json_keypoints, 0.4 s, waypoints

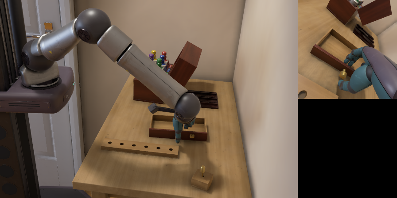R 566 -134 30, 1 14 -99, 10 99 14, 46, tips 15 17 124, 23 78 125, 7 78 126, -10 40 66, -22 39 59. Base. Camera 443 -1122 667, 1 89 -45, 100 0 3
{"arm": {"points": [564.4, -151.3, 148.5, 562.7, -166.9, 25.0, 569.0, -101.5, 34.5], "thumb": [15.3, 16.6, 124.5], "index": [23.5, 78.0, 125.4], "middle": [6.7, 77.8, 125.8], "ring": [-9.7, 40.4, 65.7], "little": [-21.7, 39.2, 59.0]}, "base": [0.0, 0.0, 0.000]}

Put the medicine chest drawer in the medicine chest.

{"arm": {"points": [564.2, -150.5, 142.1, 563.2, -159.0, 19.6, 568.1, -107.8, 27.0], "thumb": [15.4, 22.8, 124.5], "index": [23.5, 69.7, 125.4], "middle": [6.7, 67.6, 125.8], "ring": [-9.7, 40.3, 65.2], "little": [-21.5, 39.3, 59.2]}, "base": [0.1, 0.0, 0.000]}
